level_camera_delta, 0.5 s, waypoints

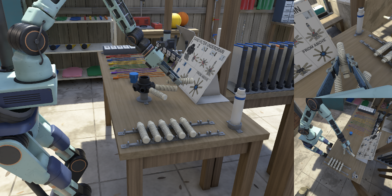R 149 395 1070, 72 68 -11, -14 -1 -99, 26. Base. Camera 534, 1 42 91, 100 -2 0

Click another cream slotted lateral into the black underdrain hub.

R466512600499433510474 B500500500
